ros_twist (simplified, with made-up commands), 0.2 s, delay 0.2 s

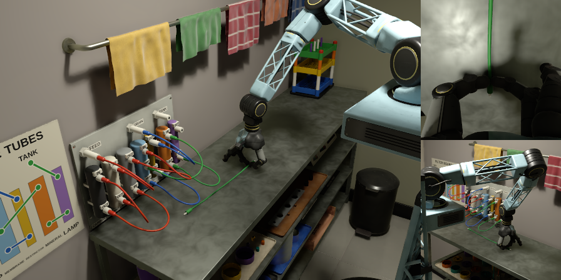R 631 52 8, 6 0 -100, 100 3 6, 1, tips 0 -14 157, 30 107 170, 0 10 160, -30 108 170. Base. Camera -221 1161 867, 62 -64 -46, -73 -68 -4

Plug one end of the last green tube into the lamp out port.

twist: {linear: {x: -0.149, y: -0.083, z: 0.136}, angular: {x: -0.05, y: -0.03, z: 0.61}}
gripper: {position: 0.000}
thumb: {thumb_x: 0.000, thumb_y: 0.000, thumb_z: 0.000}
index: {index_x: 0.000, index_y: 0.000, index_z: 0.000}
middle: {middle_x: 0.000, middle_y: 0.000, middle_z: 0.000}
ring: {ring_x: 0.000, ring_y: -0.018, ring_z: 0.009}
cmd_vel: {linear: {x: 0.000, y: 0.000}, angular: {z: 0.00}}
